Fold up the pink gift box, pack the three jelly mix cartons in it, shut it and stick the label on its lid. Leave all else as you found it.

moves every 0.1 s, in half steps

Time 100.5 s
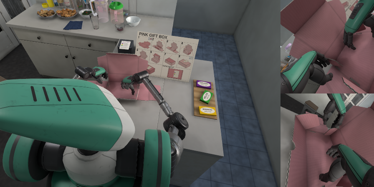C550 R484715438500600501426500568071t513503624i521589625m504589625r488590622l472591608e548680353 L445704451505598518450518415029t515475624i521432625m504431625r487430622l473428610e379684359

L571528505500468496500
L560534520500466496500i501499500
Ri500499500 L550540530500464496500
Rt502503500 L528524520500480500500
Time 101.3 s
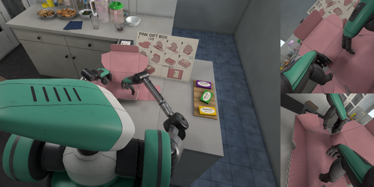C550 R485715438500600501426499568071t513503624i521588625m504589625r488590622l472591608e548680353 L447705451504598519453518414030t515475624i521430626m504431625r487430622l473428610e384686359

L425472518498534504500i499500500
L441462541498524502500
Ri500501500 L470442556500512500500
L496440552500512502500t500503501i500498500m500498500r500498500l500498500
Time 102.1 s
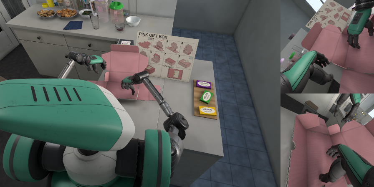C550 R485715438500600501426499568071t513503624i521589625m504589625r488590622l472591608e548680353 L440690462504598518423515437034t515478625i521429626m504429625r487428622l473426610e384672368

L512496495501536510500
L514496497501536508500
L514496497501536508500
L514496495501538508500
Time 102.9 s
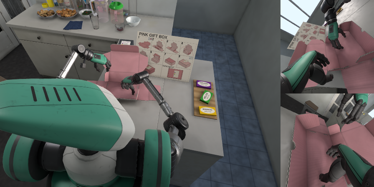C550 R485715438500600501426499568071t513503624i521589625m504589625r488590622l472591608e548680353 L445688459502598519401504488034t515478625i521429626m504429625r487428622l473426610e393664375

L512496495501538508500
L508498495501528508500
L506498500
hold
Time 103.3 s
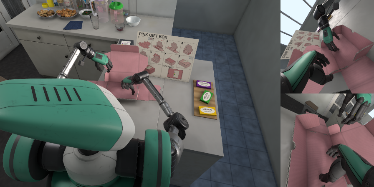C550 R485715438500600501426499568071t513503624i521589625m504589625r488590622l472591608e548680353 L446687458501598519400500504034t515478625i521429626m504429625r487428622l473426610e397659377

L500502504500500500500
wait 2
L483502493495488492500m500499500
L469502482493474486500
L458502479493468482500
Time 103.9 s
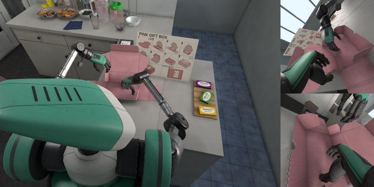C550 R485715438500600501426499567071t514503624i521589625m504589625r488590622l472591608e548680353 L443687456504598517400505495035t515478625i521429626m504428625r487428622l473426610e392663375

L460502479493468482500e435538465
L460502479493470482500
L462504479491470483500
L460502479491470483500
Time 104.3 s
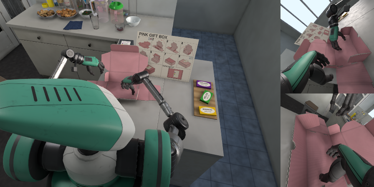C550 R485715438500600501426499568071t514503624i521589625m504589625r488590622l472591608e548681353 L435687451513598514406517472035t515478625i521429626m504428625r487428622l473426610e379671367

L460504479493472482500
L459512483497478480500
L455524487498488478500
L451538492502502476500
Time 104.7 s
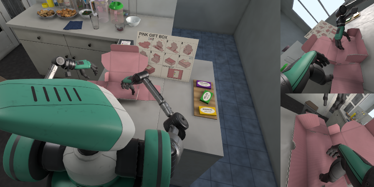C550 R485715438500600501426499568071t513503624i521589625m504589625r488590622l472591608e548681353 L426689447525596515415529456035t515478625i521429626m504428625r487428622l473426610e370678357

L448550498506512475500
L446558500508518473500
L446562502510520473500
L446562502510522473500
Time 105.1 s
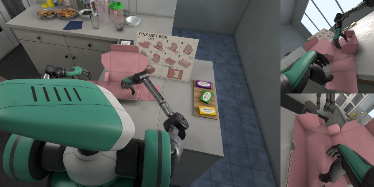C550 R485715438500600501426499568071t513503624i521589625m504589625r488590622l472591608e548681353 L415700446545588516418548468035t515478625i521429626m504428625r487428622l473426610e370683352

L450556502510520475500
L470536502507512485500
L490514503502504496500
hold
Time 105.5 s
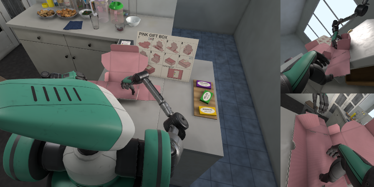C550 R485715438500600501426499568071t514503624i521589625m504589625r488590622l472591608e548681353 L409708446557581516422559479035t515478625i521429626m504428625r487428622l473426610e373683355

hold
L500528502
L502554504
L510554503
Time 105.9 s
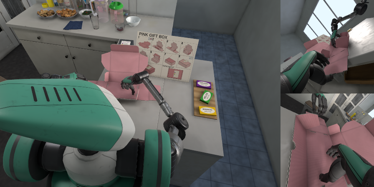C550 R485715438500600501426499568071t513503624i521589625m504589625r488590622l472591608e548681353 L409713446557581516422559479035t515478625i521429626m504428625r487428622l473426610e375684356

L518534503
L522506500
L522478498
L516458499498500502500
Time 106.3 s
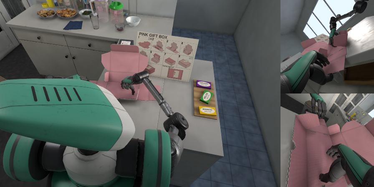C550 R485715438500600501426499568071t514503624i521589625m504589625r488590622l472591608e548681353 L413715446556581516422559479035t515478625i521429626m504428625r487428622l473426610e376686355

L512448501498500504500
L518440501498500506500
L526436498497500508500t500499499
L538434495497500510500e484484503
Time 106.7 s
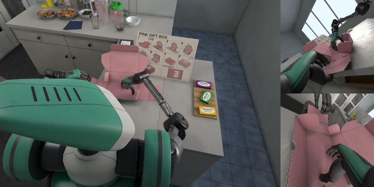C550 R485715438500600501426499568071t513503624i521589625m504589625r488590622l472591608e548681353 L416702445553584515419555478036t514479625i521429626m504428625r487428622l473426610e374684354

L548432492497500512500
L555434490497500512500t501498500
L561440489497500512500
L569452489497500510500t502498500
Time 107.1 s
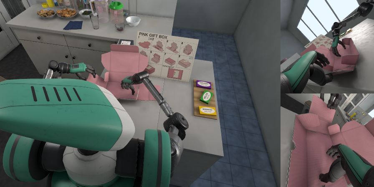C550 R485715438500600501426499568071t513503624i521589625m504589625r488590622l472591608e548680353 L428688443544589513414546477036t514479624i521429626m504428625r487428622l473426610e372681356

L575462488496500506500t502498500
L579472490498502504500t502498500
L583484490498504504500
L583496490498504504500t501498500
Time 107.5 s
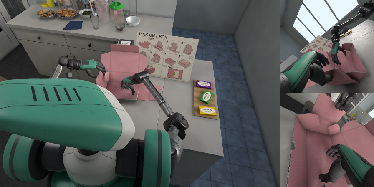C550 R485715438500600501426499568071t513503624i521589625m504589625r488590622l472591608e548680353 L444682440540591511412542477035t515478624i521429626m504428625r487428622l473426610e377680361

L581508490500506502500
L578520492500508500500
L572532495500510500500
L564536495
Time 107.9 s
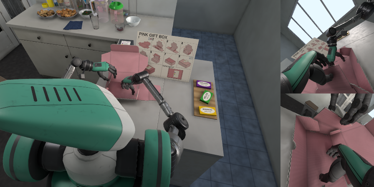C550 R485715438500600501426499568071t513503624i521589625m504589625r488590622l472591608e548680353 L461685438540591508410540482034t515477624i521429626m504428625r487428622l473426610e385681364

L548532498t501502500i500497500m500498500r500497500l500497500
L500506502t501508500i500492500m500492500r500492500l500492500
L452478506500494500500t502511499i500490500m500491500r500490500l500490500
L425466510500492498500t501512500m500493500
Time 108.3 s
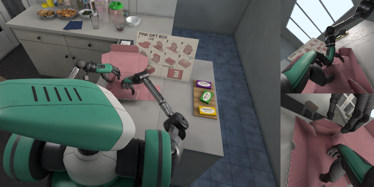C550 R485715438500600501426499567071t514503624i521589625m504589625r488590622l472591608e548680353 L462686437539592509410540482048t516484624i521422626m504421625r487421622l473419610e385682364

L421470512500492498500t501509500e455484489
L419482514500494498500t500505500
L417490514500496498500t500501500
L415498514498500498500t499497500
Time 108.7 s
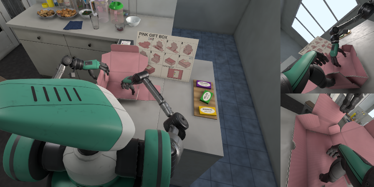C550 R485715438500600501426499568071t514503624i521589625m504589625r488590622l472591608e548680353 L444681440540591511412542478060t516493624i521418626m504418625r487418622l473416610e376679361

L413498515498506500500t499495500
L415498514500510502500
L421498512500510504500
L450500508498508502500
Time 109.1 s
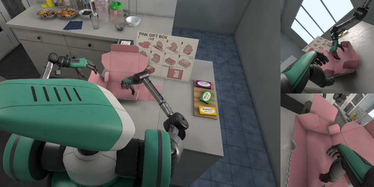C550 R485715438500600501426499568071t514503624i521589625m504589625r488590622l472591608e548680353 L426681442540591509411541483055t515489624i521418626m504418625r487418622l473416610e373675361

hold
hold
hold
L528502522507506516500t500497500i500503500m500503500r500503500l500501500
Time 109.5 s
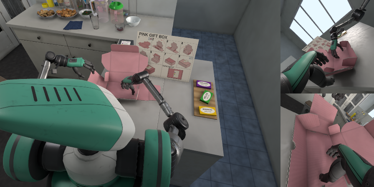C550 R485715438500600501426499568071t514503624i521589625m504589625r488590622l472591608e548680353 L424681442540591507410541484055t515488624i521418626m504418625r487418622l473416610e373674361

L555502542514512527500t500492500i500508500m500509500r500509500l500507500
L570502549516514533500t500499500i500501500m500501500r500506500
L568504547516514533500t500490499i500504499m500502499r500506500l500507499
L566504547516516533500t500499500i500503500m500503500l500499499
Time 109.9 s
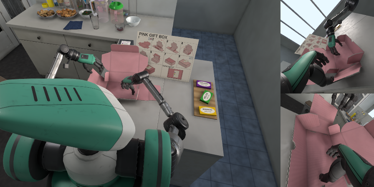C550 R485715438500600501426499568071t514503624i521589625m504589625r488590622l472591608e548680353 L436681451521597514402521497046t515483624i521422625m504422625r487425622l473423609e384666371

L564506547516516531500t500496500i500505500r500504500l500503500
L555522540514512527500t500498500i500504500m500504500l500504500
L542540531512508521500t500496500i500505500m500505500r500505500
L524562522507504512500i500505500m500505500r500505500l500505500
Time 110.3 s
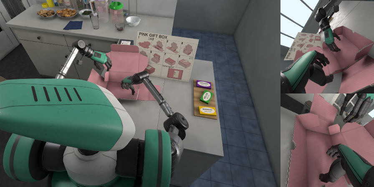C550 R485715438500600501426499568071t514503624i521589625m504589625r488590622l472591608e548680353 L447686459503597522400502507035t515479624i521429625m504428625r487429622l473427609e398658378

L507572514t500497500i500505500m500505500l500504500
L501568510t500497500
L501552512t500497500m500502500
L503530508t500499500
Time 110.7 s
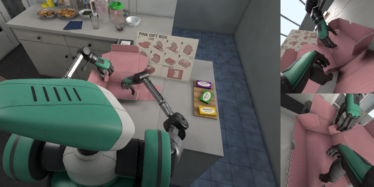C550 R485715438500600501426499568071t514503624i521589625m504589625r488590622l472591608e548681353 L448699462502597523400500508027t515475624i521433625m504433625r487433622l472431609e401661378

Lt500495499i500504499m500502499
Lt500499500i501500500m500501500
Lt500497500i500501500m500501500r500504500l500504500
Lt501488497i500505498m500503499r500506500l500506500
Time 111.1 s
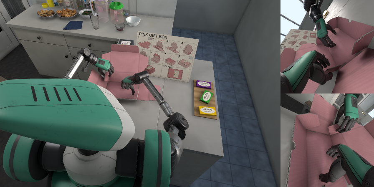C550 R485715438500600501426499568071t514503624i521589625m504589625r488590622l472591608e548680353 L448701462502597523400500508023t515473624i521435625m504434625r487434622l472432609e401662377

Lt500497500i500504500m500504500l500504500
Lt499499501m500504501r500506500l500505500
Lt499502502m500503501r500506500l500505500
Lt500499501i500503501m500505500r500506500l500505500
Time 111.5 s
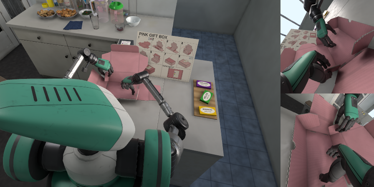C550 R485715438500600501426499568071t514503624i521589625m504589625r488590622l472591608e548680353 L448701462502597523400500508015t515469624i521438625m504439626r487442622l472438609e401662377

Lt500496500i500504500m500506499r500506500l500505500
Lt500495500i500505500m500505500r500505500l500505500
Lt500495500i500506500m500505500l500505500
Lt500495500m500505500l500504500
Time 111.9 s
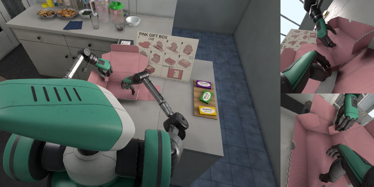C550 R485715438500600501426499568071t514503624i521589625m504589625r488590622l472591608e548680353 L448701462502597523400500508005t515465625i521444626m504445625r487448622l472445609e401662377

Lt500501500i500506500m500505500
Lt501492497i500504498m500501499r501503499l501503500
Lt502481493i499508496m500503498r501504498
Lt503471487i499511493m501505496r501504498
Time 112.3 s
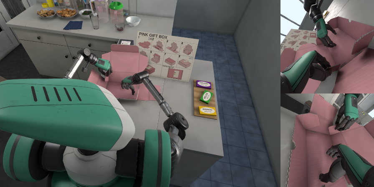C550 R485715438500600501426499568071t514503624i521589625m504589625r488590622l472591608e548680353 L448701462502597523400500508000t515462624i521448625m504447625r487448622l473448609e401662377

Lt503471487i499513494m501507496r501505498
L498502502500500500500t503472486i499515493m501508495
Lm500509495r501506497
hold
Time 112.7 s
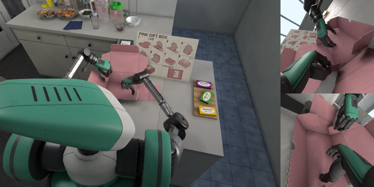C550 R485715438500600501426499567071t514503624i521589625m504589625r488590622l472591608e548680353 L448701462502597524400500508000t517461624i527449624m504447624r488449622l473449609e401662377

L500502502t502471486m500508496r501504498
hold
L502502502502498502500
L504504494512492505500i492514492r500503499
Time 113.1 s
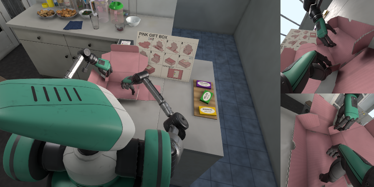C550 R485715438500600501426499567071t514503624i521589625m504589625r488590622l472591608e548680353 L448701462501597526400499507000t517461624i527450624m504448624r488450621l473449609e401662377

L509506483525486510500e438548471
L510508477529482512500
L512510477531480512500
L512510479531480510500t504471486i495515493m501509496r501505498
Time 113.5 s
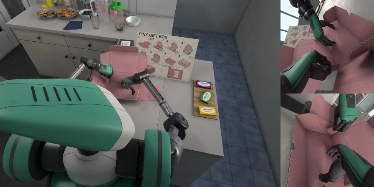C550 R485715438500600501426499568071t513503624i521589625m504589625r488590622l472591608e548680353 L450701458488588546401490492000t516461624i524449624m503447625r487449622l473449609e388672370

L512512479531480508500
L511514481531478506500
L511516483531478506500
L509516483533478506500
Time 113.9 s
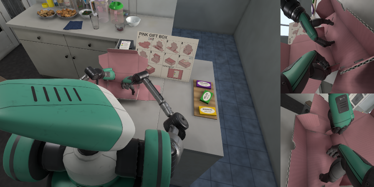C550 R485715437500600501426499567071t514503624i521589625m504589625r488590622l472591608e548680353 L452703454475574562404489474000t516460624i519448624m503447625r487449622l473449609e382678364

L509516483532480504500t504472486i500515493m501510495
L505518484534488499500
R502514500 L499520484536494497500
R502486500 L497522488528498498500
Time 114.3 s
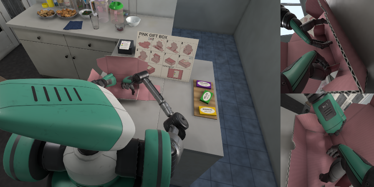C550 R485715437500600500426500567071t514503624i521589625m504590625r488590622l472591608e548680353 L453706450470557577406498466000t516460624i518448624m503448625r487449621l473449609e379686357

R502452500 L498522494516498499500
R500414502t501500500 L498516498
R500398500 L498512498500500500500
R500398498 L498512500
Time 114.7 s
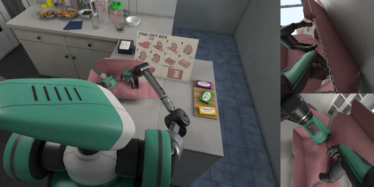C550 R485697437499600501426499568070t515505624i521589625m504589625r488590622l472591608e549676356 L452707450471552580406500466000t515460623i518448624m503448625r487450621l473449609e378689353

R502406498502498502500t500498500i500501500m500502500r500501500l500502499 L498512500t503473487
R510436493509490507500t500495500i500505500m500505500r500505500l500504498
R519468489515482511500
R529492486519478515500
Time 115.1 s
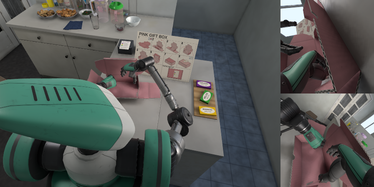C550 R487685436493599509421489560078t515500624i521594625m504594625r488594622l472595607e552672356 L452707450471552580406500466000t515460623i518448624m503448625r487450621l473449609e378689353

R531500486523476516500e543524459
R531504484523476516500
R529504484523476514500
R529506484523474514500
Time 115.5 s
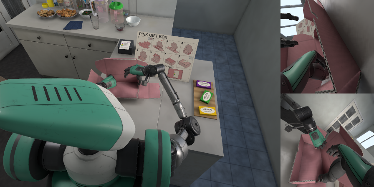C550 R493685433479595524414470541079t515500624i521594625m504594625r488595622l472595606e561678347 L452707450471552580406500466000t515460623i518448624m503448625r487450621l473449609e378689353

R531506484523474516500
R531506486523474516500
R531506486523476516500
R529506486523476516500
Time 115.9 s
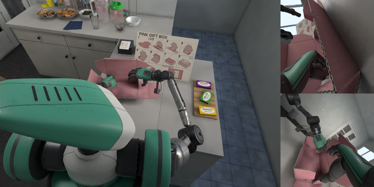C550 R499685429461585535413453518079t515500624i521594625m504594625r488595622l472595606e564683338 L452707450471552580406500466000t515460623i518448624m503448625r487450621l473449609e378689353

R527506488521476514500
R518504493513484509500 Lt502473487m502509495r501503499
hold
hold
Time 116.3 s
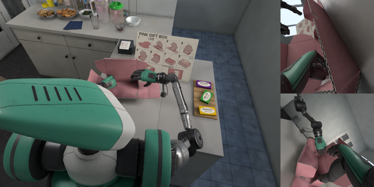C550 R502686428453580538415447506079t515500624i521594625m504594625r488595622l472595606e564686335 L452707450471552580406500466000t514460623i518448624m505448625r487449622l473449609e378689353

hold
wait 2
Rt505502501i500503500m500501500
Rt532520500i501512497m500511501r499504499l500501500
Rt553548487i503532487m500530497r498517497l498506497
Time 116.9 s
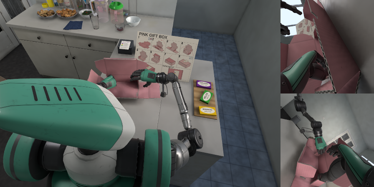C550 R502686428453580538415448506079t525504625i521598625m504597625r488596622l472596606e564686336 L452707450471552580406500466000t514460623i518448624m505448625r487449622l473449609e378689353

Rt551571468i505539478m500544488r497529492l493515491
Rt517580454i504530480m500544479r496537484l491521485
Rt487562461i503516487m500528481r497527484l491519484
Rt479535477i501509491m500514487
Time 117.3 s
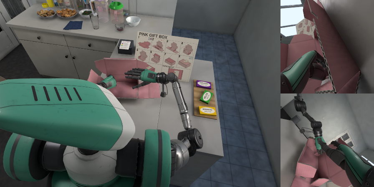C550 R502686428453580538415448506037t571591582i526638603m504648607r483634608l463617593e564686336 L452707450471552580406500466000t514460623i518448624m505448625r487449622l473449609e378689353

Rt487512493r499509491
Rt494503500r499507493l499503496
R500522500500498500500t497501501
R500558496500494500500
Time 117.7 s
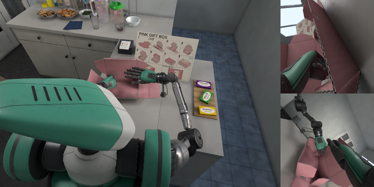C550 R502687428453580538415448505030t556603575i526643597m504653602r482644598l460622586e564687335 L452707450471552580406500466000t514460623i518448624m505448625r487449622l473449609e378689353

R502584494500492500500t501500500 Lt503473487i502517492m500509494r501504498
R502592494500492498500t499501499
R500580502
R501556514498496500500t498501499 Li501515493
